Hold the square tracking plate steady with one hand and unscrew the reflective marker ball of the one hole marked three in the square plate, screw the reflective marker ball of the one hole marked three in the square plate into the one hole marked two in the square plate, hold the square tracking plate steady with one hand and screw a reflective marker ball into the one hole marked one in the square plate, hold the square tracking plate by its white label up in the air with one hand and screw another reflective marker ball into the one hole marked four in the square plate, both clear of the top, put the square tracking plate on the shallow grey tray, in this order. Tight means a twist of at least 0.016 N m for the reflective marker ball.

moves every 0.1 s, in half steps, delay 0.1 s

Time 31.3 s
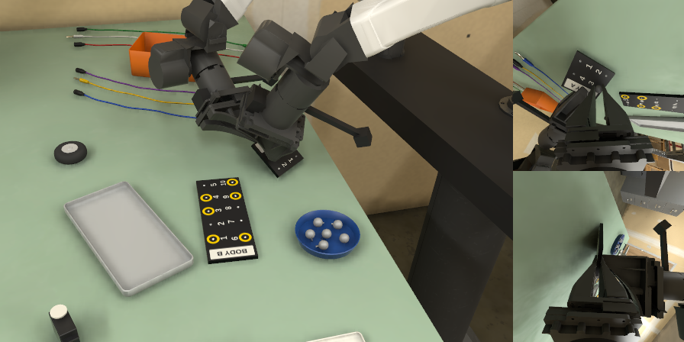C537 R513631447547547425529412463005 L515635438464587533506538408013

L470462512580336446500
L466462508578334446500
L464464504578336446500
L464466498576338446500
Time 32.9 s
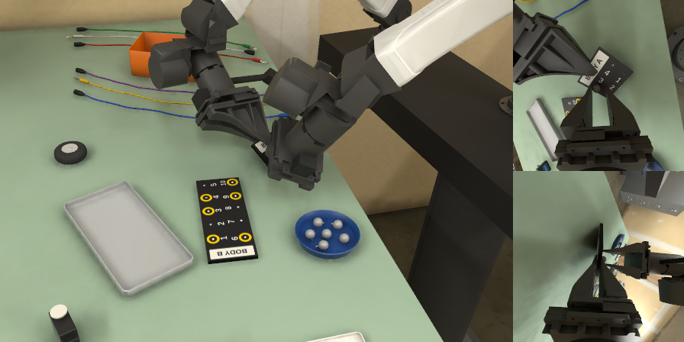C537 R513631447547547425529412463005 L515636438464587534590542488024

L522524488430666554500
L520524488428668556500
L516522486428670558500
L510522488428670558500
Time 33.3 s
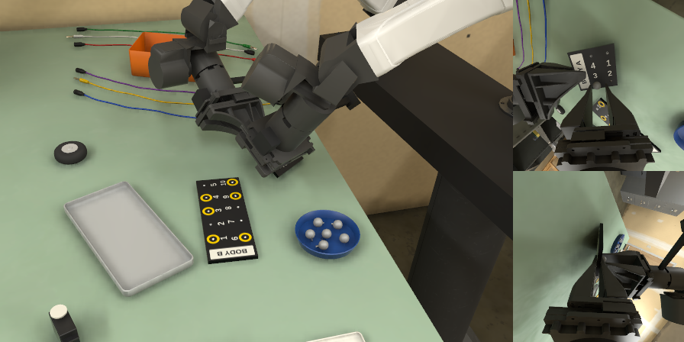C537 R513631447547547425529412463005 L515635438464587534534546418024

L502516486428668558500
L494498484426664564500
L486478484426662568500
L480472488426662572500
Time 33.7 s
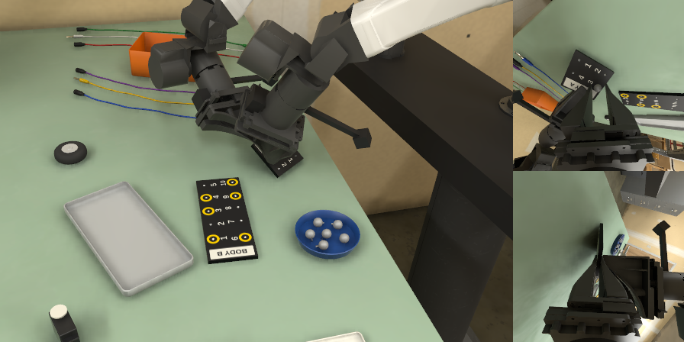C537 R513631447547547425529412463005 L515636437464587534458517411024

L472464492426662574500
L470460496426664576500
L468462500426664578500
L468468504426664576500
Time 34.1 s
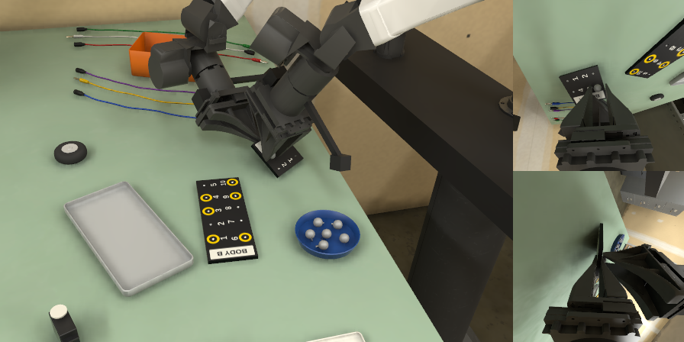C537 R513631447547547425529412463005 L514634437463586534414481453024

L470470508426662576500
L474472512428660574500
L480472512434650570497
L486474506450618554500
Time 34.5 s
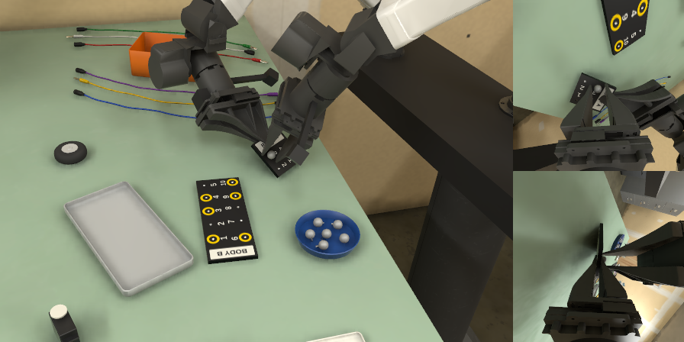C537 R513631447547547425529412463005 L514636437464587534416454528021

L490478498468582538497
L490484498482550524500
L496498498492522510497
L506508496508478490500
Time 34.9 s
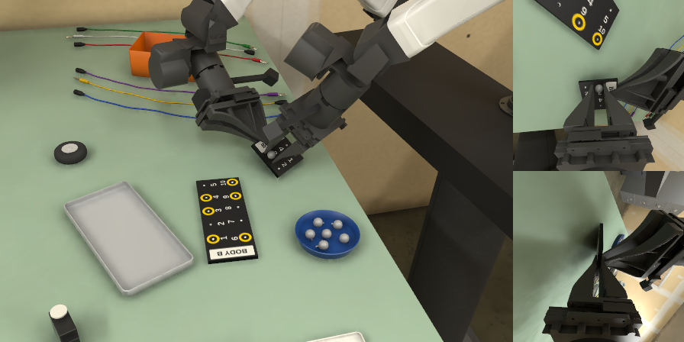C537 R513631447547547425529412463005 L514636437464587534436450559015

L518520496522432468497
L526522498538392452500
L530522496550362438497
L530520496558344432500
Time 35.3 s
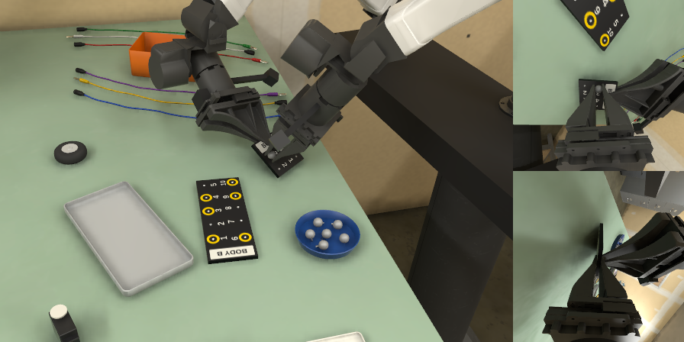C537 R513631447547547425529412463005 L514636437464587534416454528013

L528520496564334428500
L526516502568330426500
L524514508570330426500
L518512512570332426500
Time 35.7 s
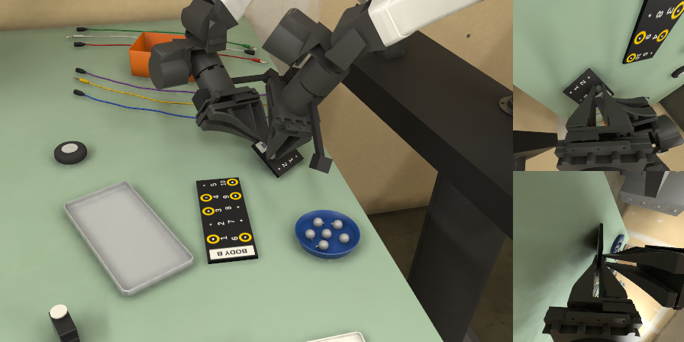C537 R513631447547547425529412463005 L515636437464587533414482453013

L512510514570332428500
L506508516570334430500
L498502516572334432500
L488486516574336438500
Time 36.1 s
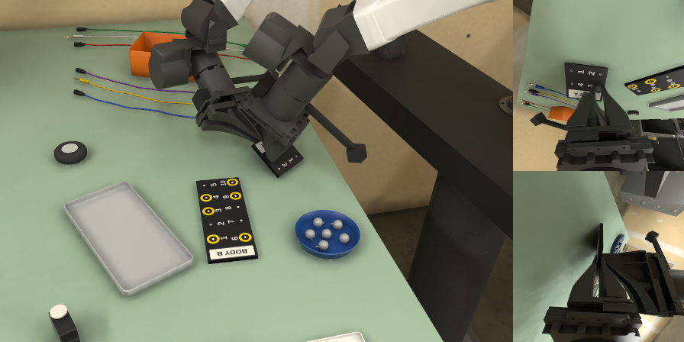C537 R513631447547547425529412463005 L515636437464587533469522408013

L480468514578336442500
L472462512578336444500
L468460510580336446500
L466460506578334446500
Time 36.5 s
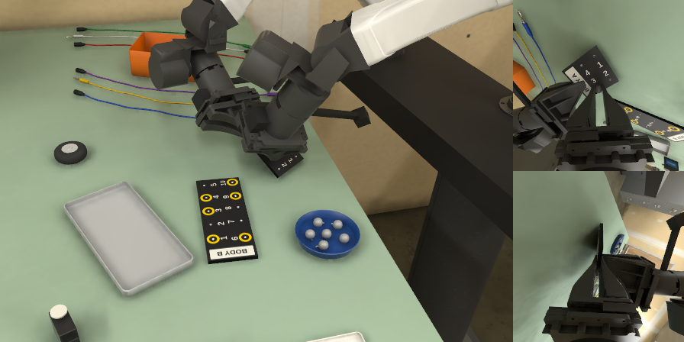C537 R513631447547546425529412463005 L515635438465587534552549430013

L464462502576334446500
L464464496574338448500
L468468494570348452500
L480474496552380462500
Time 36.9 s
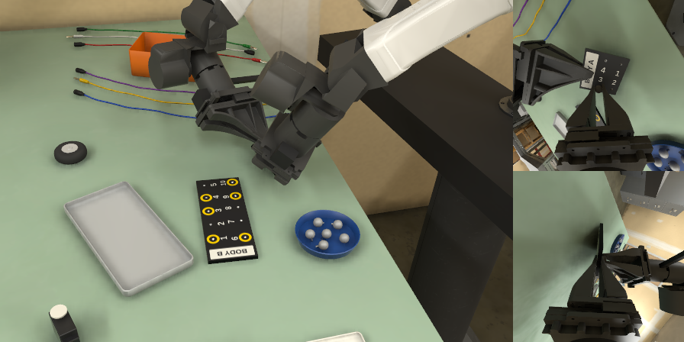C537 R513631447547546425529412463005 L515635438464587534590542489013

L490480500534416476500
L494480502
hold
L494480498504484500500
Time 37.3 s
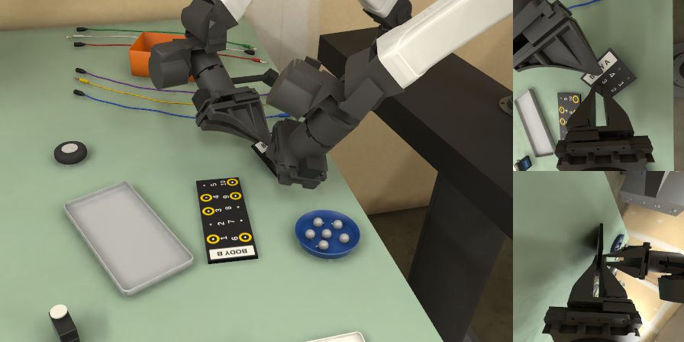C537 R513631447547546425529412463005 L515635439463586535592530524013

hold
hold
L506502488482532512511
L516520480464572520500
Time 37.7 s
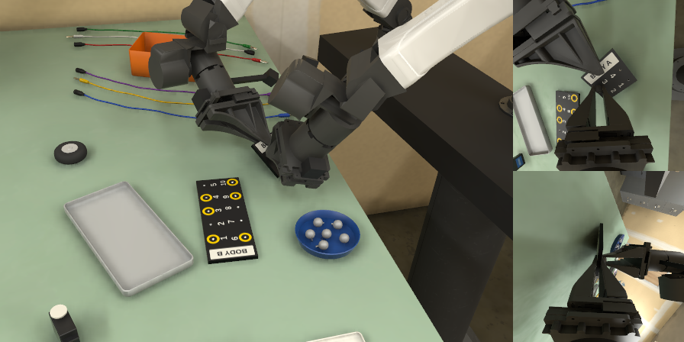C537 R513631447547546425529412463005 L514635439463586534592529526013

L520522478450614534500
L522524480442642542500
L522524482436658550500
L526526486432666552500
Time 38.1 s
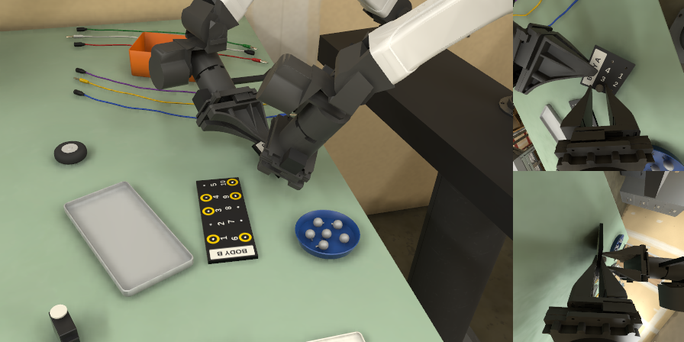C537 R513631447547546425529412464005 L514635437464587533584546471024

L524524488430670554500
L516522486430670556500
L508520488430670558500
L500514488428670560500
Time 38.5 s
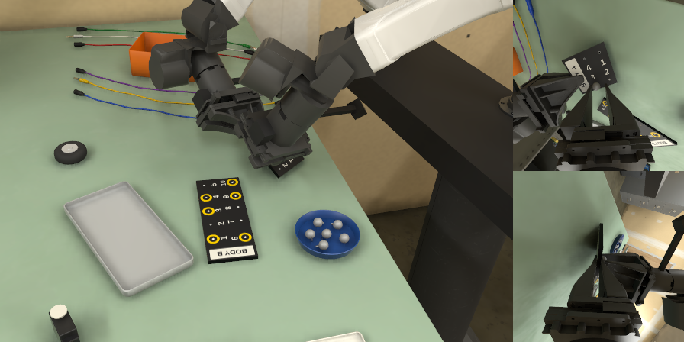C537 R513631447547546425529412464005 L515635437464587534526544414024

L490492486426666564500
L478470488426664570500
L474468490426664572500
L472468492426664574500
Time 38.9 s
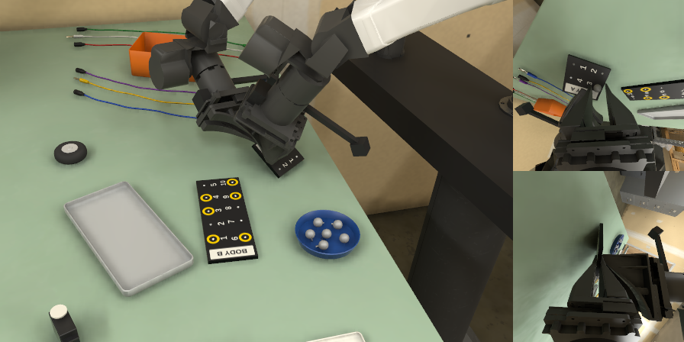C537 R513631447547546425529412464005 L515636437464587533450513414024

L470466496426664576500
L472466500426664576500
L472470506426664576500
L472470510426664576500
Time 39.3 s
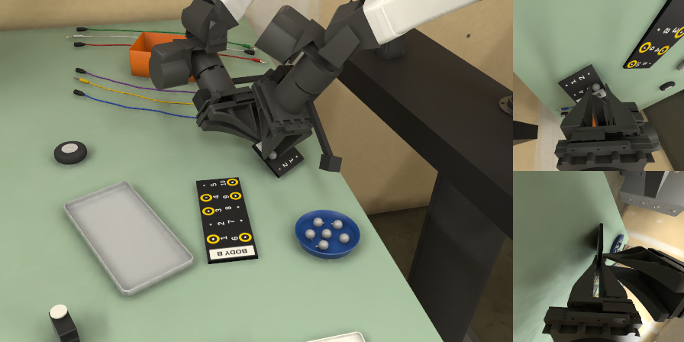C537 R513631447547546425529411464005 L514635437463587534408472471024

L476470512428660574500
L480470512434650570497
L484472504450618556500
L490476496466582538500
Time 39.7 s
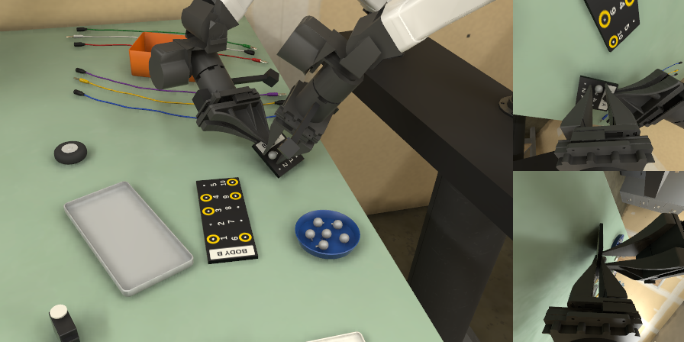C537 R513631447547546425529411464005 L515636437464587534423452542021

L490486496480550524497
L492494496492522512500
L504506494508478490497
L516516494522432470500
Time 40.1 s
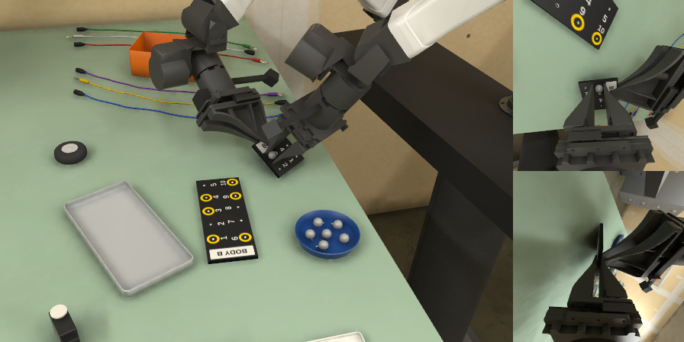C537 R513631447547546425529411464005 L514636437464587533435451559015

L524520496538392452497
L528520496548362440500
L528520494558344432497
L528518494562334428500
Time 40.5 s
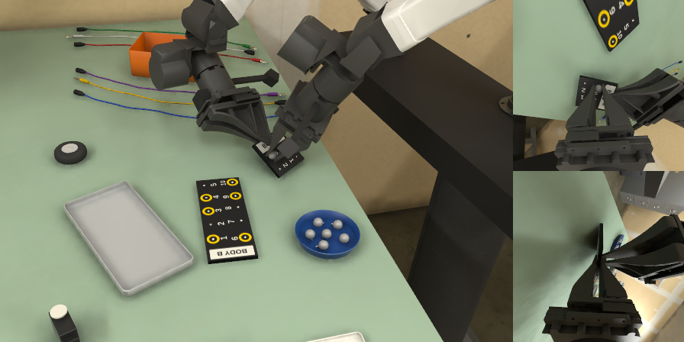C537 R513631447548546425529411464005 L515636437464587533410459511013

L526516500566330426500
L524514506568330426500
L520512510568330428500
L514510512568332428500
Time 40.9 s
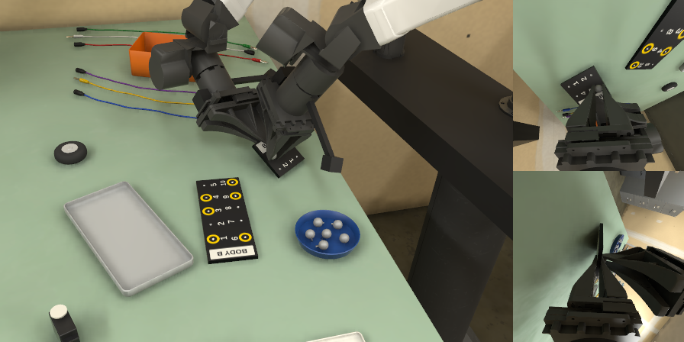C537 R513631447548546425529411464005 L515635437464587533423492437013

L508508514570334430500
L500502516572334432500
L492486516576334436500
L482468516578336442500
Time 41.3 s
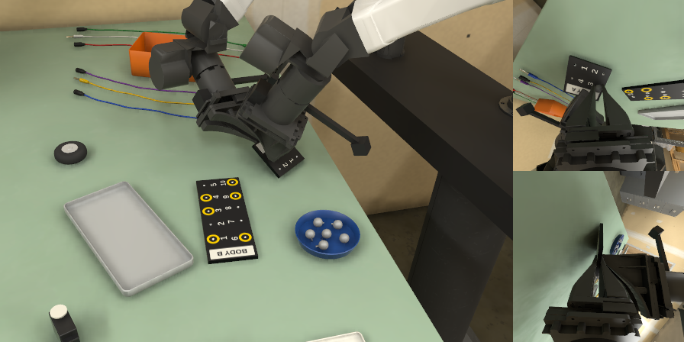C537 R513631447548546425529411464005 L515635437464587533487531406013

L476462514578336444500
L470462510580336446500
L468462506578334446500
L466464504578334446500
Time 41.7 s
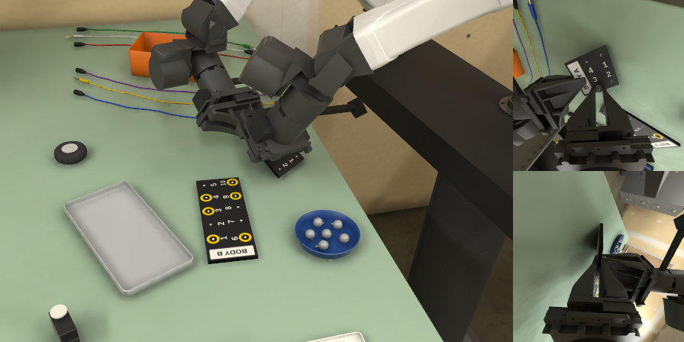C537 R513631447547546425529411464005 L515635438464587534560549437013

L466466498576338448500
L470468496570348450500
L480474500552382462500
L490478504534418474500
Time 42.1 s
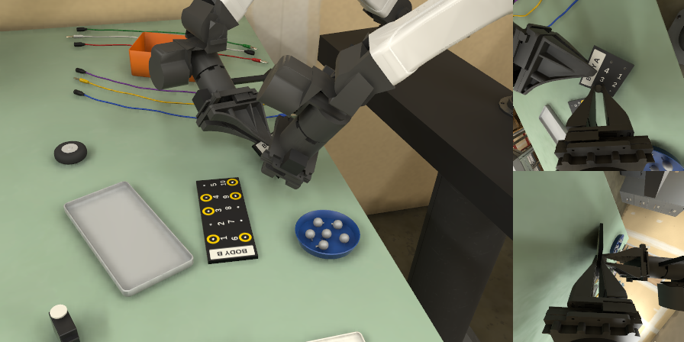C537 R513631447547546425529411464005 L515635438464587534593536505013

L494480504
hold
hold
L504500490484530514511
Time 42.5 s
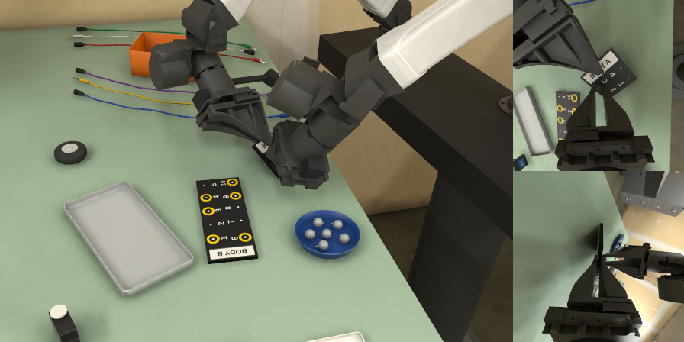C537 R513631447547546425529411464005 L515636439465587534593528525013

L514516482464574524500
L520522478450614538500
L518520478440642546500
L516524480436656552500
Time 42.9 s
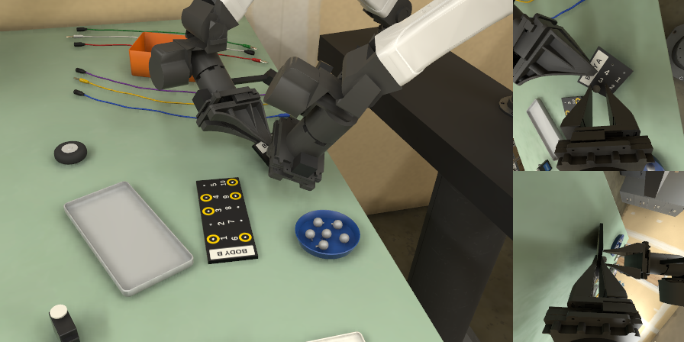C537 R513631447547546425529411464005 L515635438464587534590542487024

L522526486432666554500
L520524486430670554500
L514524486428670556500
L508520488428670558500
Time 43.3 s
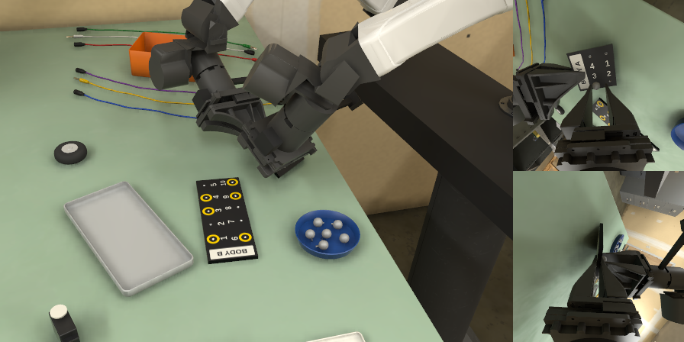C537 R513631447547546425529411464005 L515635437464587534543547423024

L504516488428668558500
L498500484428664562500
L488482484426664566500
L478474486426662570500
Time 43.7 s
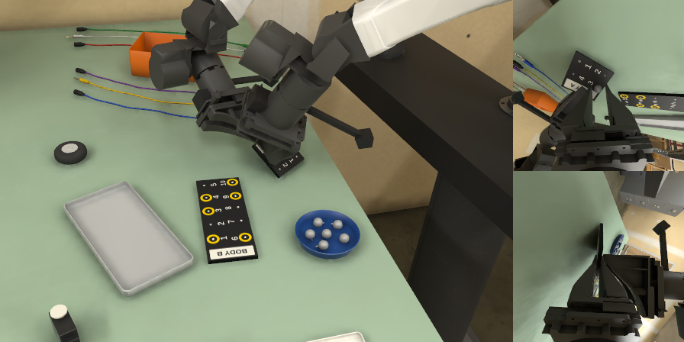C537 R513631447547546425529411464005 L516636437464587533467522408024

L470464492428662574500
L468460496428662576500
L468460500428662576500
L468466506428662576500
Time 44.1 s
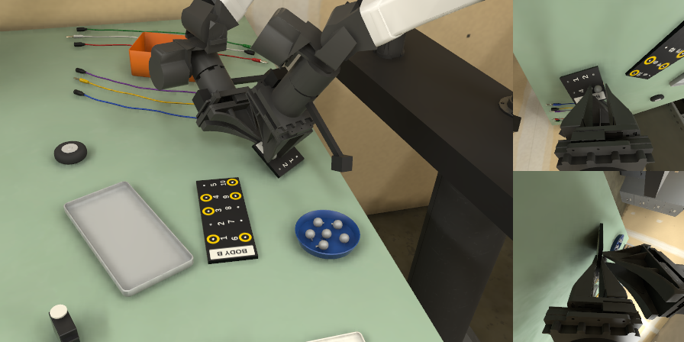C537 R513631447547546425529411464005 L515635437463587533413481454024

L470468510426662574500
L474472512428658572500
L480472512434648568497
L486474504450616554500
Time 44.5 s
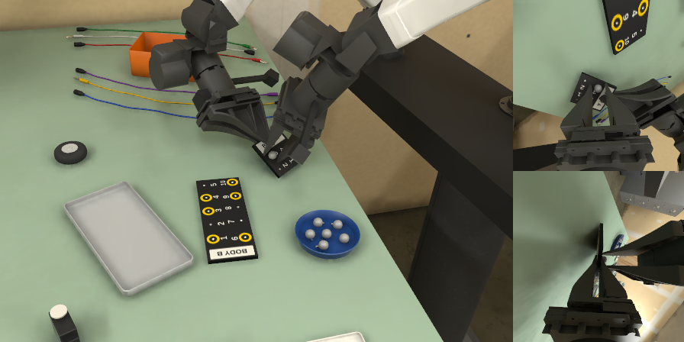C537 R513631447547546425529411464005 L515636437464587533416454528024

L490478496468580538500
L490484494482550524497
L492496496492522510500
L506510494508476488497
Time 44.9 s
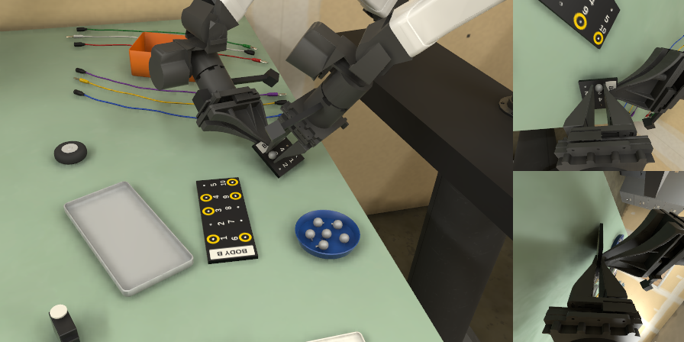C537 R513631447547546425529411464005 L514636437464587533435451558018

L518518498524432468500
L528522498538392452497
L530524498550362440500
L530522496558344432497
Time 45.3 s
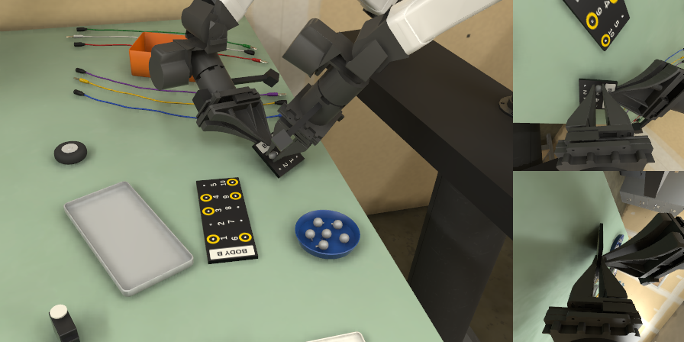C537 R513631447548546425529411464005 L515635437463587533416454528013

L530520498564334426500
L526518502568330426500
L524516508570330426500
L518514512570332428500
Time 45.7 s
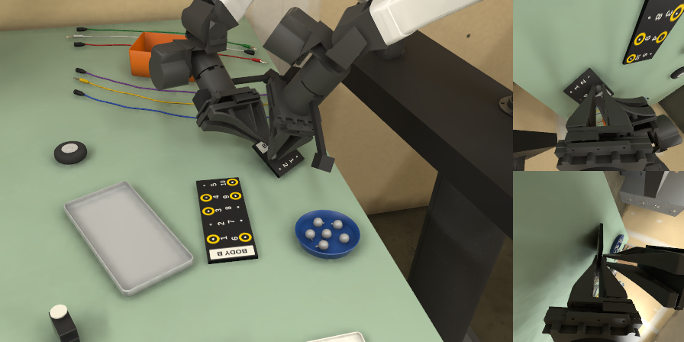C537 R513631447548546425529411464005 L515635436464587532414482453013

L512512514570332428500
L506510516570334430500
L498504516572334432500
L488486516574334438500
